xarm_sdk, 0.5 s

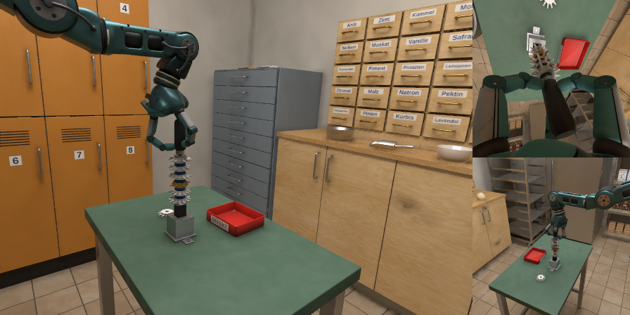R 641 10 243, 28 -8 -96, 92 -28 29, 24, tips 0 -22 135, 17 10 134, -17 10 134. Base. Camera 324 -637 391, 59 77 -23, 80 -60 4
arm.set_servo_cartesian([641.1, 10.4, 243.0, 162.9, 0.0, 73.2])
arm.set_gripper_position(137)
arm.move_thumb(0.0, -21.9, 134.8)
arm.move_index(16.6, 9.6, 133.6)
arm.move_middle(-16.8, 9.7, 133.7)
base.move(0.0, 0.0, 0.0)

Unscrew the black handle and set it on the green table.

arm.set_servo_cartesian([640.8, 15.9, 244.0, 163.1, 0.4, 139.9])
arm.set_gripper_position(52)
arm.move_thumb(0.0, -8.9, 126.8)
arm.move_index(1.6, 0.6, 122.6)
arm.move_middle(-1.8, 0.7, 122.7)
base.move(0.1, 0.0, 0.0)
